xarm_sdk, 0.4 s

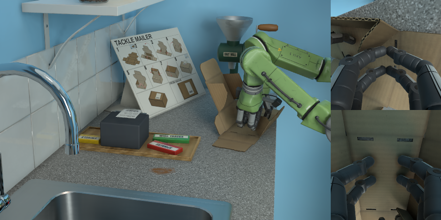R 447 -108 18, 0 0 -100, -100 0 0, 36, tips 18 -25 147, 18 27 147, -18 26 147, -18 -25 147. L 440 2 37, 12 -43 -89, 12 90 -42, 0, tips 19 7 146, 18 -6 146, -18 -6 146, -18 7 146. Base. Camera 121 1423 532, 37 -88 -30, -92 -40 1
right.set_servo_cartesian([447.3, -108.3, 17.9, 179.9, 0.1, -89.8])
right.set_gripper_position(243)
right.move_thumb(18.3, -25.4, 146.7)
right.move_index(18.4, 26.7, 146.9)
right.move_middle(-18.4, 25.8, 146.9)
right.move_ring(-18.4, -25.4, 146.8)
left.set_servo_cartesian([439.6, 1.7, 37.4, -155.0, 9.3, 176.6])
left.set_gripper_position(0)
left.move_thumb(18.6, 6.7, 146.0)
left.move_index(18.4, -6.0, 146.0)
left.move_middle(-18.4, -5.9, 145.6)
left.move_ring(-18.4, 7.1, 145.7)
base.move(0.0, 0.0, 0.0)

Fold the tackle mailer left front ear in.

right.set_servo_cartesian([446.3, -108.6, 4.4, 179.9, 0.1, -90.0])
right.set_gripper_position(140)
right.move_thumb(18.3, -25.7, 146.6)
right.move_index(18.4, 19.7, 146.9)
right.move_middle(-18.4, 24.3, 147.1)
right.move_ring(-18.4, -24.9, 147.6)
left.set_servo_cartesian([428.7, -11.5, 37.3, -152.2, 8.9, 176.5])
left.move_thumb(18.6, 4.5, 144.7)
left.move_index(18.4, -2.7, 144.4)
left.move_middle(-18.4, -2.6, 144.2)
left.move_ring(-18.4, 3.9, 144.4)
